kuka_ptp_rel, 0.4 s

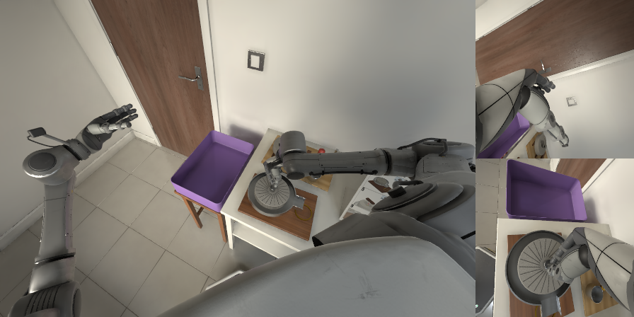R joints 15 68 -51 130 41 -73 61, 412 -322 157, -43 0 -90, 90 4 -43, 0, tips 17 39 134, 17 61 135, 7 49 68, -12 46 60. L joints 24 19 -2 85 -87 50 -136, 676 96 445, 0 -99 17, -96 5 29, 104, tips 9 10 133, 25 -112 135, 7 -113 135, -11 -113 131. Torso joints 923. Camera 124 -31 814, 56 -25 -79, -41 -91 0

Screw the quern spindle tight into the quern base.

R: PTP_REL {A1 -6.27, A2 -6.31, A3 7.54, A4 1.22, A5 -4.16, A6 -15.59, A7 42.01}
R: GRIP(0.6)
L: PTP_REL {A1 -0.06, A2 -0.05, A3 0.00, A4 -0.05, A5 0.04, A6 0.00, A7 -0.14}
SET_torso({t1 0.8})
